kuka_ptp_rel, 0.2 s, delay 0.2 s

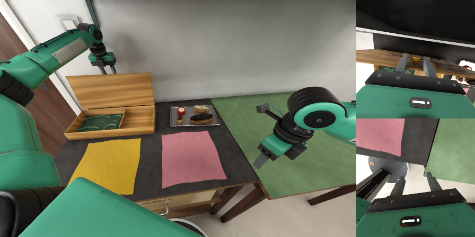R joints 90 45 -74 129 100 -102 36, 419 -161 163, -1 0 -100, 75 -66 0, 60. L joints 114 66 -99 68 89 -95 28, 634 634 244, 17 8 -98, 45 -89 0, 42. Torso joints 505. Camera 133 31 523, 70 26 -67, 35 -94 0

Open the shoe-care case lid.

R: PTP_REL {A1 0.04, A2 0.07, A3 0.06, A4 0.11, A5 0.07, A6 -0.01, A7 0.05}
L: PTP_REL {A1 3.33, A2 0.95, A3 0.34, A4 2.81, A5 -2.32, A6 0.20, A7 1.23}
